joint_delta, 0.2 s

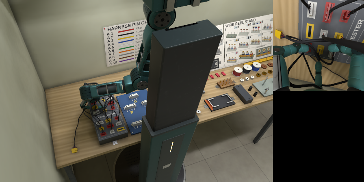R joints -77 4 81 -46 -93 -80, 241 272 846, 12 -4 -99, -92 37 -12, 55, tips 0 -35 140, 31 18 140, -32 18 140. Torso joints 828. Base. Camera -630 386 1924, 61 -26 -75, -38 -93 2

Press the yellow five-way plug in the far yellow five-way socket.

R499501500500499500493t500504497i496497497m505497497
